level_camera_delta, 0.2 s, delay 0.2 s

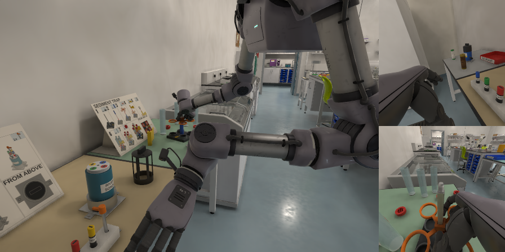R -46 368 1343, -42 85 33, 71 8 70, 21, tips 15 21 108, 23 69 110, 5 44 66, -12 42 59, -27 39 53. L -90 353 357, -45 89 -10, 22 21 95, 96, tips 15 12 123, 26 -105 124, 5 -106 125, -16 -106 122, -40 -102 103. Base. Camera 1284, 0 29 96, 100 0 0

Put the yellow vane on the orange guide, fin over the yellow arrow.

R507485495500500500501t501500500i500503499m500499507r500498507l500499506 B500500500
